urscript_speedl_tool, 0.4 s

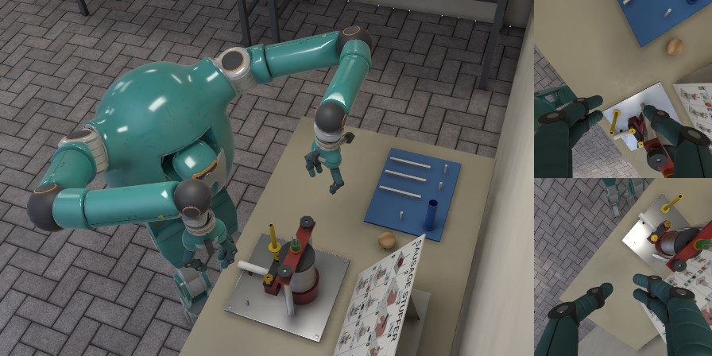R -225 1111 690, -1 100 1, 93 0 37, 27, tips 0 -22 145, 12 22 147, -12 21 147. L 31 1226 995, -8 100 3, 55 7 -84, 55, tips 0 37 146, 12 -36 147, -12 -36 147. Base. Camera 1463, -7 77 63, 100 10 0

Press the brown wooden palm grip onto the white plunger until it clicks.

speedl(in_tool([0.000, 0.000, 0.000, 0.00, 0.00, 0.00]), a=5) # right
rq_move(200) # right
set_thumb([0.000, 0.000, 0.000]) # right
set_index([0.000, 0.000, 0.000]) # right
set_middle([0.000, 0.000, 0.000]) # right
speedl(in_tool([0.166, 0.146, 0.049, -0.07, 0.03, -0.57]), a=5) # left
rq_move(142) # left
set_thumb([0.000, 0.000, 0.000]) # left
set_index([0.000, 0.000, 0.000]) # left
set_middle([0.000, 0.000, 0.000]) # left
set_base([0.000, 0.000, 0.000])
